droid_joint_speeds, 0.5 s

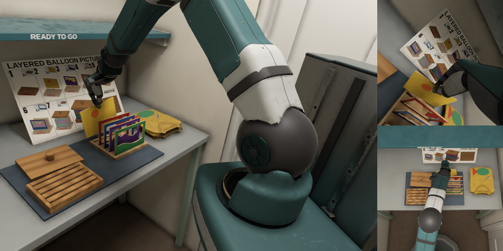R joints 67 42 93 5 -13, 324 -598 170, -10 -11 -99, 56 -83 4, 0, tips 15 39 125, 16 54 126, 6 45 64. Torso joints 686. Base. Camera 305 258 534, -33 -83 -44, -94 30 15

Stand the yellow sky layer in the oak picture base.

[-0.08, 0.00, -0.05, 0.10, -0.21, 1.00, 0.000, 0.000, 0.000, 0.000, 0.000, 0.000, 0.000, 0.000, 0.000, 0.000, 0.000, 0.000, 0.000]
